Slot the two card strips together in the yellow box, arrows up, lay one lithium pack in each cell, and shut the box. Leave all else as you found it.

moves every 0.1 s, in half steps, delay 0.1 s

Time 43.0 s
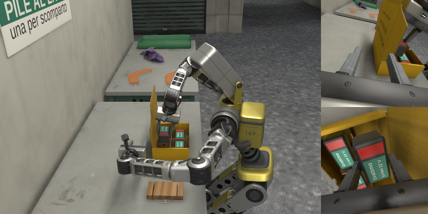C525 R495701602481597517402479507055e529637660 L467692568517514598598500483052e526678493

hold
hold
R494530502502498500500
R488562503
R486574503
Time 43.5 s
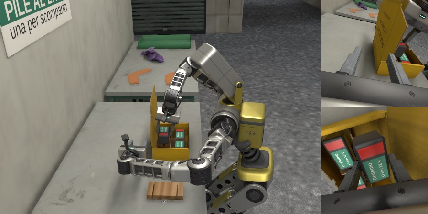C525 R494703602481597517402479506055e529638660 L467692568517514598598500483052e526678493

R488570501500498502506
R494556500
R500538500500498500507
R500524502
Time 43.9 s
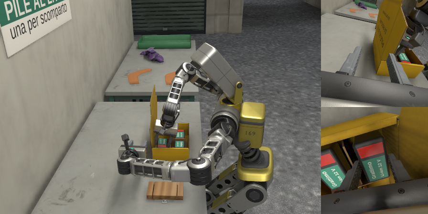C525 R492719603480596517402479505053e525645659 L467692568517514598598500483052e526678493

R502516502500500500510
R504512500500500500503
R500504500
hold
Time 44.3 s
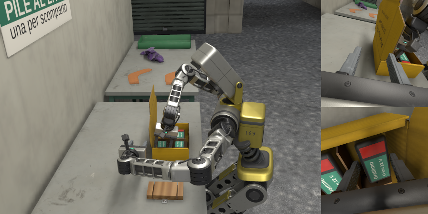C525 R492722603480596517402478505057e524646659 L467692568517514598598500483052e526678493

hold
hold
R500464500
R502430504
R515434521500502500500
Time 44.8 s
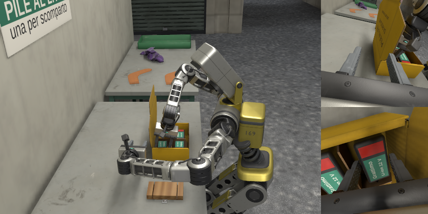C525 R492719603480596517402479505057e524645659 L467693568517514598598499483052e526678493

R531460542500504498523
R547478568502504498500e523464566
R560488587502504498500e530464582
R565494595500506496500e536472591
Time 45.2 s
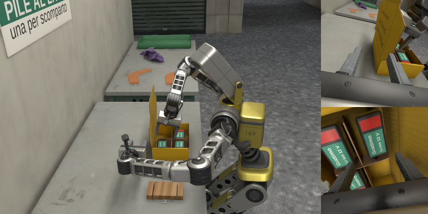C525 R498709612481597518402479506080e529638669 L467692568517514598598500483052e526678493

R565496597500506496500
R565498597502506498500
R563500599502506498500
R555502602500508496500
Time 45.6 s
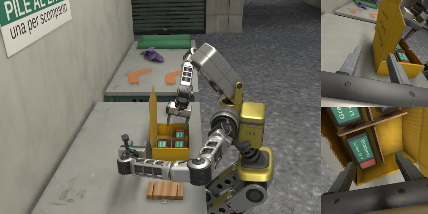C525 R513708633482597518403480510080e538633690 L467692568517514598598500483052e526678493

R546502608500508496500e565508599
R534502611
R522500612502504498500
R506500615502506498500
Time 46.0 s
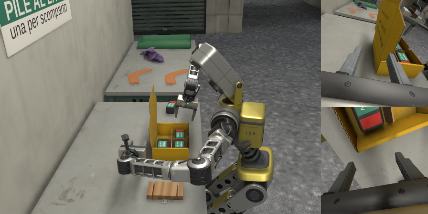C525 R523708656485597519403482515080e552635712 L467692568517514598598500483052e526678493

R490500616
R472502612500504500500e570552559
R458502609
R450502607502504500500
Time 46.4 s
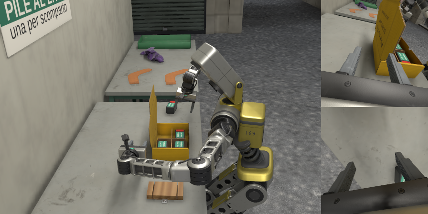C525 R522708681486597519403482518080e569646730 L467692568517514598598500483052e526678493

R450504609502506500500
R456504611502506502500
R462506614502508502500
R472508616502510504500e533530514
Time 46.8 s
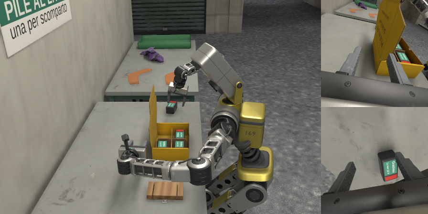C525 R512709704486597519404481521080e578656736 L467692568517514598598500483052e526678493

R482512609502512504500e531522510
R491508570
hold
R498500504
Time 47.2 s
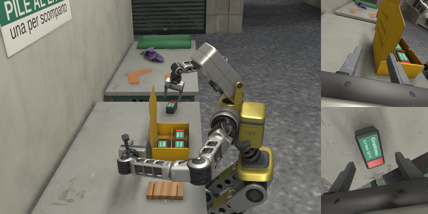C525 R508711725485597520406479528080e584661738 L467692569517514598598500483052e526678493

hold
hold
hold
R498542498
R498578496
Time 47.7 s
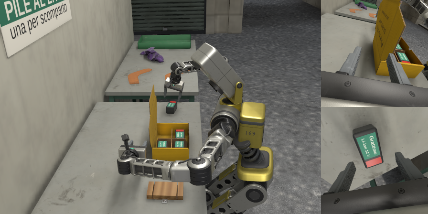C525 R507711725485597521406479528080e583661738 L467692568517514598598500483052e526678493

R500564498
R500528498500500500460
R500508500500500500460
R500502500500500500460
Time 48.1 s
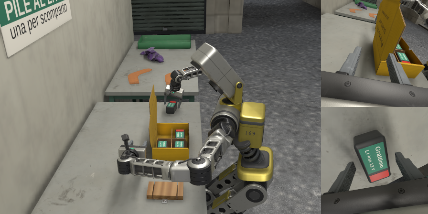C525 R507723724485597521406479528079e582665739 L467692568517514598598500483052e526678493

R502502500498500500460
R500496498498500500490
R499472482500500500490
R495444462500500500490
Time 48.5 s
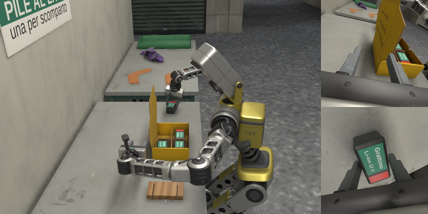C525 R507723724485597521406480528055e583665739 L467692568517514598598500483052e526678493

R493436429500498502500e471456484
R491442403
R490454391502496500500
R488466387
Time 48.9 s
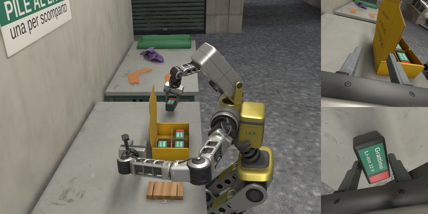C525 R506711710484597521406479527055e576657736 L467692568517514597598500483052e526678493

R490472385500496500500e433448453
R490472385500494500500e436448445
R488470385500490500500e436454441
R486474387498486500500e436460435
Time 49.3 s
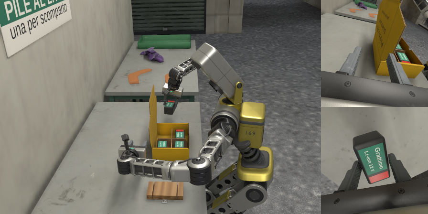C525 R504705685484596521405479523055e561645726 L467692568517514597598500483052e526678493

R484482385498486500500e437466429
R484488383500488500500e435472421
R484494383500490502500e438478415
R484496383498490502500e444482412
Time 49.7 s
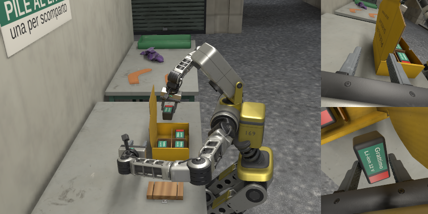C525 R500701659483597519403480514055e547638710 L467692568517514597598499483052e526678493

R484498383498490500500e449488406
R486500391500492500500e456494409
R491500433500496502500e476500444
R496498478498498502500e495500484
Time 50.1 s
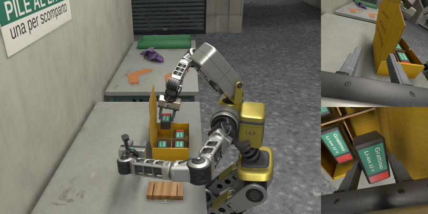C525 R497701634481597518402480508055e535635689 L467692568517514598598500483052e526678493

R498496502
hold
hold
hold
